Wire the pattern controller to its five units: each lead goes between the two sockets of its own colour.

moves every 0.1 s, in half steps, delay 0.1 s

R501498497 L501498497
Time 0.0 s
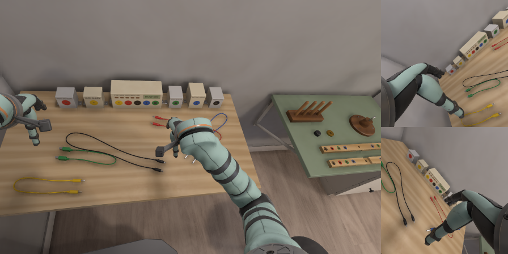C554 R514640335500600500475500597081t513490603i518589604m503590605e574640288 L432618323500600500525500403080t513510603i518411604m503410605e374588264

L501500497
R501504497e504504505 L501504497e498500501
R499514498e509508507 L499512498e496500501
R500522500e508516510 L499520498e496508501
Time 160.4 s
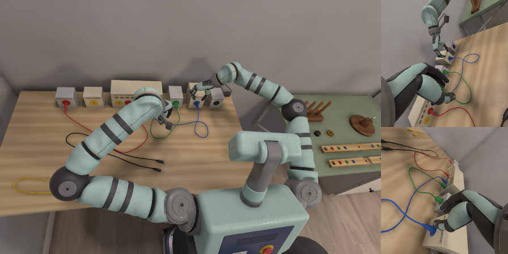C554 R544683421500600500400500507027t513520604i518559605m504559605e629639381 L506662370500600500456500410026t513480604i518441605m503441605e451645297

hold
hold
hold
L503496501
L502494506504498501500
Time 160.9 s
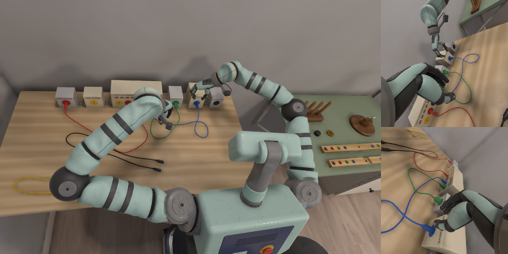C554 R544683421500600500400500507026t513520604i518559605m504559605e629639381 L506662370500600500456500410026t513480604i518441605m503441605e451645297

L503492514511496500500
L506488521515494499500
L506482530519492500500
L508478535525490499500
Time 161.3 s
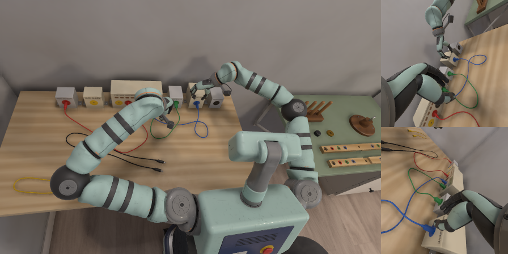C554 R544683421500600500400500507026t513520604i518559605m504559605e629639381 L507661375500600509459508409026t513480604i518441605m503441605e451645298

L511472543531492497500
L514464546535494496500
L517456547541496496500
L521448548545498496500
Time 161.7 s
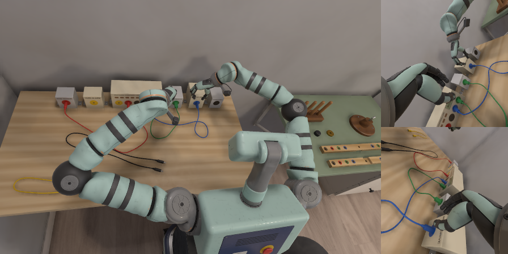C554 R544683421500600500400500507026t513520604i518559605m504559605e629639381 L509654385501595532465531411026t513480604i518441605m503441605e451645301

L527444546547502496500
L534442541551508494500
L537442533552514498500e501500515
L541450526552522503500e502498510
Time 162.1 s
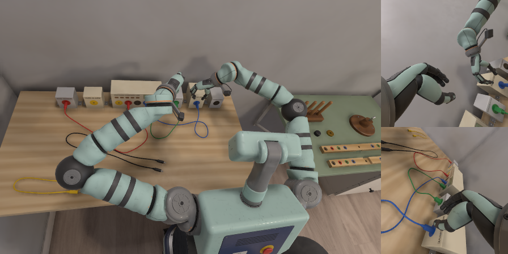C554 R544683421500600500400500507026t513520604i518559605m504559605e629639381 L515642397506577564464562430026t513480604i518441605m503441605e452645304

L542464517549528506500e501502508
L541486509545534512500e499510509
L542512498538540518500e498512505
L543536484531544527500e497512503
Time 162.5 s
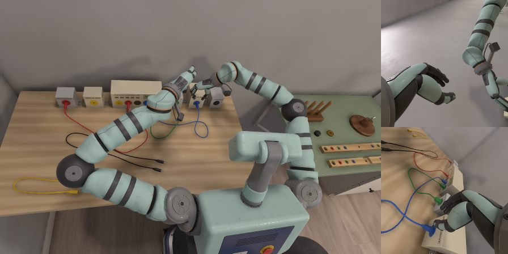C554 R544683421500600500400500507026t513520604i518559605m504559605e629639381 L525636401520551584447578466026t513480604i518441605m503441605e452646306

L547560470524552536500
L550578455521560546500e498508507
L550588437522568554500
L545592424520574561500
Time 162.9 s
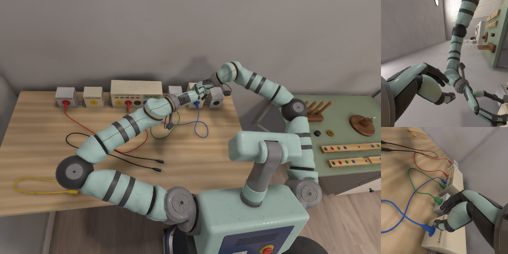C554 R544682421500600500400500507026t513520604i518559605m504559605e629639381 L535651393541544580420560508026t513480604i518441605m503441605e451648305

L534584418520576563500
L519574417520578563500
L501564419520580561500
L482554428517576560500
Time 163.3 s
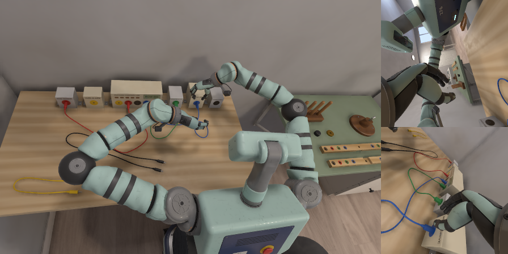C554 R544683421500600500400500507026t513520604i518559605m504559605e629639381 L541670374559556558424515563026t513480604i518441605m503441605e452648308

L469546437512570557500
L456538448506564557500e517482536
L446526458501558555500e519478536
L441514466495550551500
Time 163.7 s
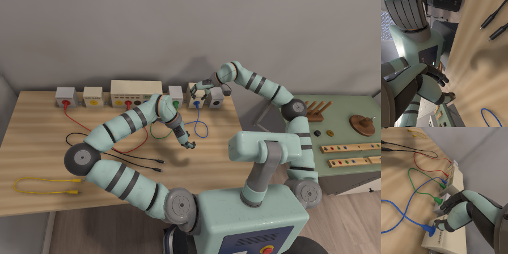C554 R544683421500600500400500507026t513520604i518559605m504559605e629639381 L532681360554577534466484593026t513480604i518441605m503441605e454645314

L441504472492540548500
L447494477490532544500
L455484480489526540500
L462480482488518536500
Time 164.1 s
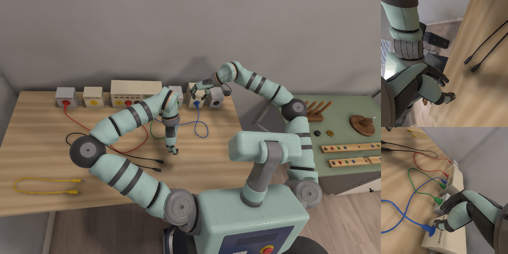C554 R544683421500600500400500507026t513520604i518559605m504559605e629639381 L518682354531594515499484599026t513480604i518441605m503441605e457642318

L471476485487512530500e514490522
L478474487490508525500e512494521
L485478488491504522500e511494519
L490480489492502518500e512490515
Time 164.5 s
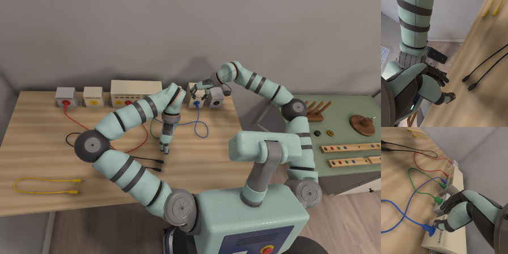C554 R544682421500600500400500507026t513520604i518559605m504559605e629639381 L510678351511599506510493599026t513480604i518441605m503441605e459639321

L495482491492500513500e511492513
L498484494495500510500e509494512
L500488494496500508500e506498511
hold
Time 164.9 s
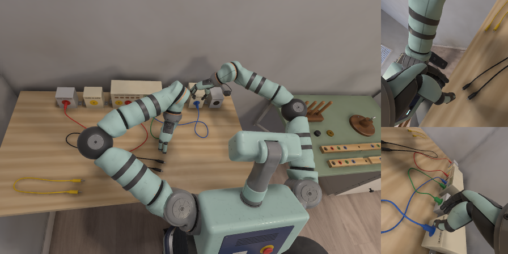C554 R544683421500600500400500507026t513520604i518559605m504559605e629639381 L508675350501600501511499599026t513480604i518441605m503441605e461637323

L503496497
hold
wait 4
L503498497
hold
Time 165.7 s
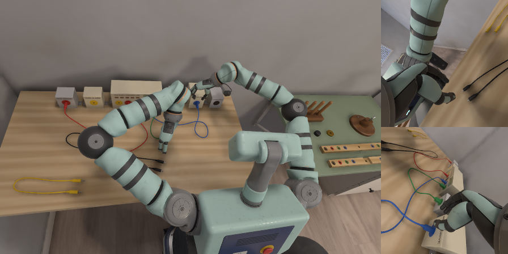C554 R544683421500600500400500507026t513520604i518559605m504559605e629639381 L508675349501600500510500599026t513480604i518441605m503441605e461637324

hold
R516494492 L503506497
R533492484 L503520497499502503500e500504506
R554488474 L503538497499508503500e502506510
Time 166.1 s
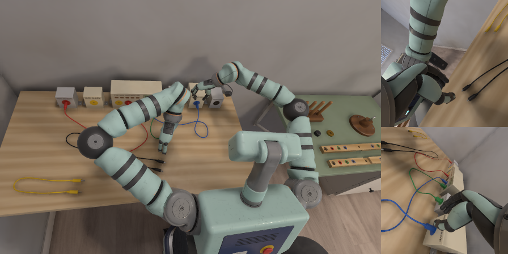C554 R546682420500600500400500507026t513520604i518559605m504559605e630638381 L508676349500600500511500599026t513480604i518441605m503441605e461638324

R576484464 L501554497500510500500e498516511
R588482460 L501554496500510500500
R591482459 L501546496500508500500
R593480456 L501532497
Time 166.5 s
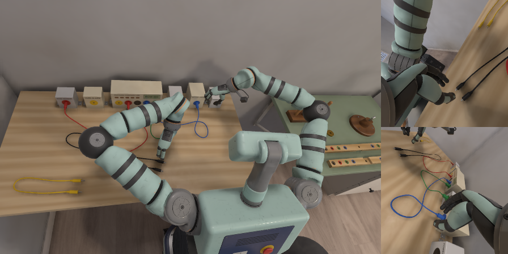C554 R563680413499600501400499508026t513520604i518559605m504559605e648634378 L508688349500600499518501598026t513480604i518441605m503441605e461641325

R593482456 L501518497500502500500
R591482457
R591482457 L501498497
R593482456
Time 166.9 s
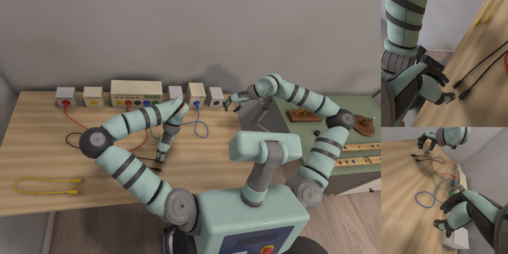C554 R583676403499600501400499508026t513520604i518559605m504559605e668632370 L508692349500600499519501598026t513480604i518441605m503441605e460643326

R589482459
R578484463
R563486469e545508460
R545488477
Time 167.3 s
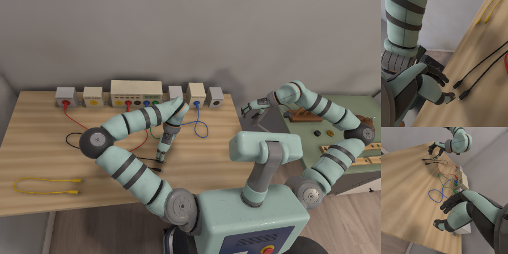C554 R601673395499600501400499508026t513520604i518559605m504559605e685635358 L508692348500600499519501598026t513480604i518441605m503441605e460643326

R527492486
R512496493
hold
hold
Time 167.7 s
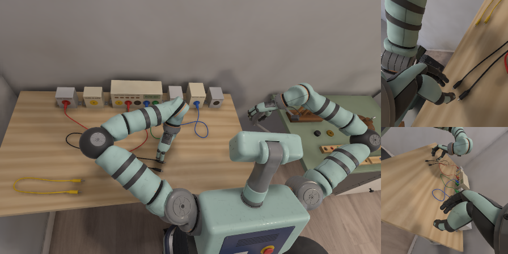C554 R606672392499600500400499507026t513520604i518559605m504559605e690636353 L508692349500600499519501598026t513480604i518441605m503441605e460643326

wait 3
L499498498
R497498499
L499498498
R499496498
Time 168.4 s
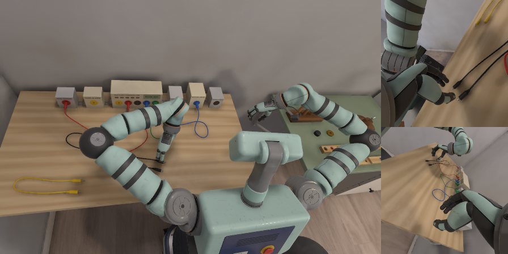C554 R606672392500600500400500507026t513520604i518559605m504559605e690636353 L508692349500600499519501598026t513480604i518441605m503441605e460643326

hold
hold
L501512497
L499526498502500499500
L499538498
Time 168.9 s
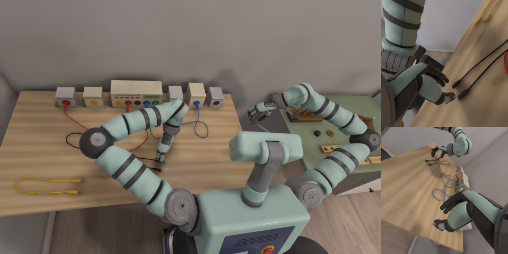C554 R606672392500600500400500507026t513520604i518559605m504559605e690636353 L508694349500600499519501598026t513480604i518441605m503441605e460643326

L499546498
L502546499
L501542497
L499532498
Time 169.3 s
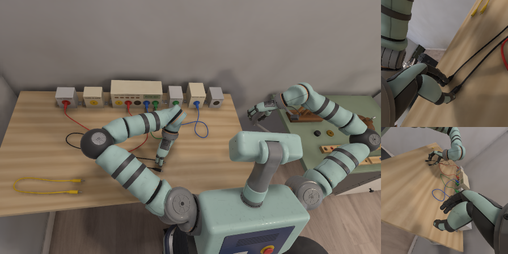C554 R605672392500600500400500507026t513520604i518559605m504559605e690636353 L508705349500600500519500598026t513480604i518441605m503441605e459648328

L499522498
L501514497
L501506497
L499502498
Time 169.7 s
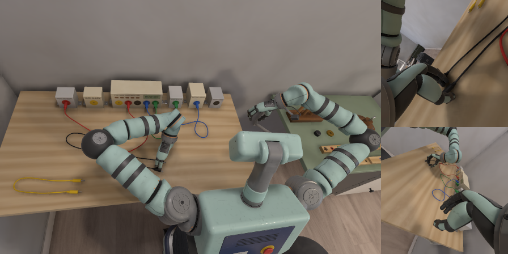C554 R606672392500600500400500507026t513520604i518559605m504559605e690636353 L508710349500600500519500598026t513480604i518441605m503442605e459651329

hold
hold
L497500499t500498500i500502500m500502500
L498498501t500496500i500504500m500504500
